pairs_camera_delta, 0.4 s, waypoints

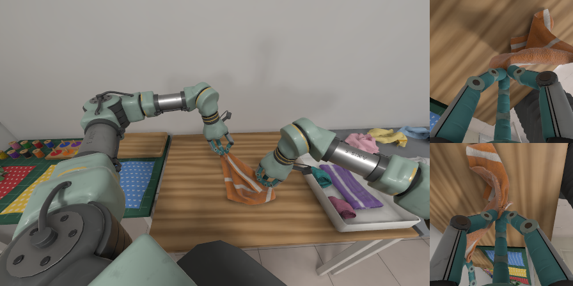R 173 132 570, -13 62 78, -66 53 -53, 1, tips 0 -15 147, 6 2 149, -5 2 149. L 28 31 661, 26 75 61, 95 -7 -32, 4, tips 0 19 147, 4 2 147, -6 2 148. Base. Head 37 39. Camera 1439, 0 -77 -63

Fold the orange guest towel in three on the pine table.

R: position x=+23 y=-13 z=-32 rotation rx=-1.6 ry=+4.9 rz=+4.1 grip=+20 thumb thumb_x=+0 thumb_y=+19 thumb_z=-11 index index_x=-27 index_y=-15 index_z=-21 middle middle_x=+26 middle_y=-14 middle_z=-21 | L: position x=+40 y=-24 z=-20 rotation rx=+3.1 ry=+4.5 rz=+3.7 grip=+16 thumb thumb_x=+0 thumb_y=-17 thumb_z=-9 index index_x=-26 index_y=+11 index_z=-20 middle middle_x=+28 middle_y=+11 middle_z=-20 | base forward=+0 left=+0 turn_left=+0.0 | head pan=-0.1 tilt=+0.0
